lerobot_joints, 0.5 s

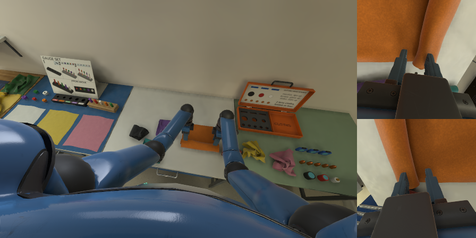R joints -4 19 68 5 -104 -85, 484 -171 845, -29 6 -95, 96 0 -29, 34. L joints -20 26 58 9 -98 -69, 487 28 845, -30 -6 -95, -95 0 30, 36. Torso joints 776. Base. Head 10 58. Camera 99 12 1688, 52 9 -85, 17 -98 0
{"right_j1.pos": -3.9, "right_j2.pos": 19.2, "right_j3.pos": 68.2, "right_j4.pos": 4.6, "right_j5.pos": -104.1, "right_j6.pos": -85.2, "right_grip.pos": 36, "left_j1.pos": -20.3, "left_j2.pos": 26.0, "left_j3.pos": 57.6, "left_j4.pos": 9.3, "left_j5.pos": -98.5, "left_j6.pos": -68.9, "left_grip.pos": 38, "t1.pos": 776.2, "forward.pos": 0.0, "left.pos": 0.0, "turn_left.pos": 0.0, "pan.pos": 10.0, "tilt.pos": 58.0}

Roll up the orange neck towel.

{"right_j1.pos": -2.3, "right_j2.pos": 8.7, "right_j3.pos": 88.0, "right_j4.pos": 6.8, "right_j5.pos": -101.4, "right_j6.pos": -86.2, "right_grip.pos": 39, "left_j1.pos": -20.8, "left_j2.pos": 14.3, "left_j3.pos": 80.4, "left_j4.pos": 8.4, "left_j5.pos": -97.5, "left_j6.pos": -68.1, "left_grip.pos": 39, "t1.pos": 776.3, "forward.pos": -0.1, "left.pos": 0.0, "turn_left.pos": 0.0, "pan.pos": 10.1, "tilt.pos": 58.0}
